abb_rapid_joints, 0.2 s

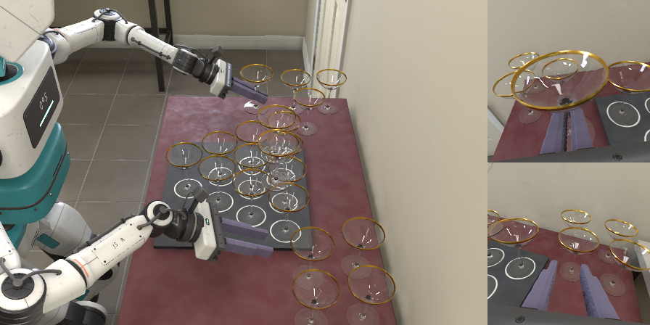R joints 75 55 -89 109 20 -45 -108, 649 -206 128, 87 18 -47, 20 -98 0, 40. L joints 61 68 -72 104 26 -40 -117, 652 371 128, 88 1 -47, 1 -100 0, 7. Torso joints 260. Base. Camera 619 -995 1041, -1 76 -65, 100 2 0
T_ROB_R: MoveAbsJ [74.9,54.7,-88.9,108.7,19.9,-45.5,-107.7], vmax, fine, tool0;
T_ROB_R: g_MoveTo 39.9;
T_ROB_L: MoveAbsJ [61.5,68.5,-72.2,104.1,26.0,-39.8,-117.1], vmax, fine, tool0;
T_ROB_L: g_MoveTo 6.8;
Set_torso [260.5];
Set_base [0.0,0.0,0.0];

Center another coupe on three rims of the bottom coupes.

T_ROB_R: MoveAbsJ [75.6,54.9,-88.6,109.1,21.1,-45.9,-108.5], vmax, fine, tool0;
T_ROB_L: MoveAbsJ [61.8,68.7,-71.3,104.5,27.4,-40.6,-118.4], vmax, fine, tool0;
T_ROB_L: g_MoveTo 0.0;
Set_torso [237.7];
Set_base [-0.2,0.0,0.0];
